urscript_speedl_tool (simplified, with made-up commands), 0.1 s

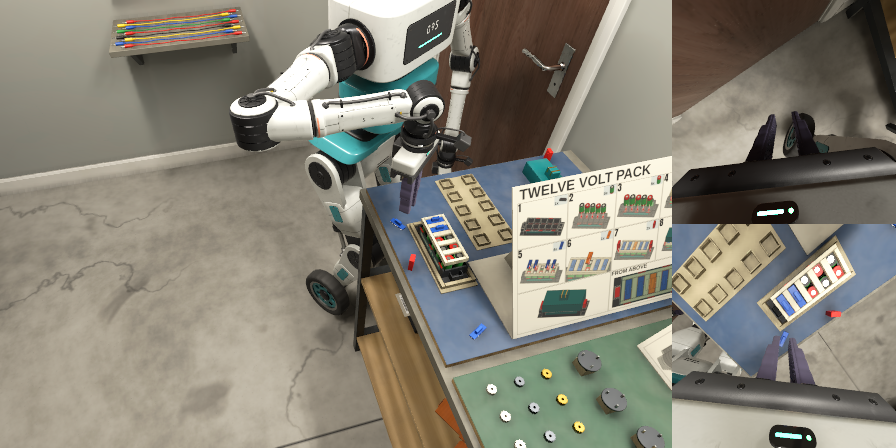R 161 717 708, 1 100 0, -52 0 -86, 17. L 422 1303 1338, 0 100 0, -13 0 -99, 30. Base. Camera 1672, 0 74 67, 100 0 0

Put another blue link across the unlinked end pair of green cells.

right: speedl(in_tool([-0.039, 0.000, 0.098, -0.01, -0.02, 0.72]), a=5)
right: rq_move(222)
left: speedl(in_tool([0.000, 0.000, 0.000, 0.00, 0.00, 0.00]), a=5)
left: rq_move(196)
set_base([0.000, 0.000, 0.00])
